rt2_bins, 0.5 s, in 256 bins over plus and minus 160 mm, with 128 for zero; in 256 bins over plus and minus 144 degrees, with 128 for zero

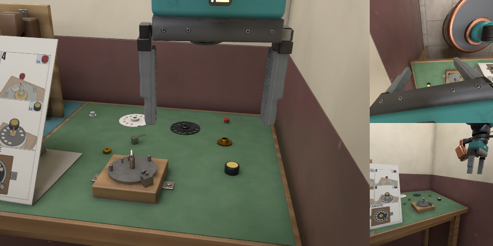R 25 -492 1060, 0 0 -100, 0 100 0, 107. Camera -291 -452 1189, 91 -4 -41, -4 -100 2

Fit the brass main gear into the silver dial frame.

0 222 106 83 128 128 128 107
